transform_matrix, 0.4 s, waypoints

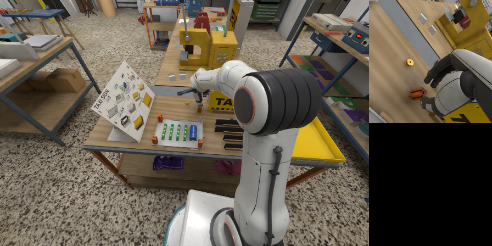R 692 210 92, 6 -20 -98, 96 30 0, 34, tips 21 39 177, 34 94 178, 9 95 178, -14 57 93, -31 55 85. Base. Head 11 51. Camera 17 172 708, 62 12 -78, 20 -98 0
matrix: -0.290 0.955 0.064 0.692 0.933 0.296 -0.204 0.210 -0.214 0.000 -0.977 0.092; gripper: 0.034; thumb: 0.021 0.039 0.177; index: 0.034 0.094 0.178; middle: 0.009 0.095 0.178; ring: -0.014 0.057 0.093; little: -0.031 0.055 0.085
base: 0.000 0.000 0.000
head: 0.200 0.887

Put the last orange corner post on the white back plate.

matrix: -0.282 0.958 0.058 0.690 0.937 0.287 -0.200 0.210 -0.208 -0.002 -0.978 0.060; ring: -0.014 0.056 0.093; little: -0.030 0.055 0.085
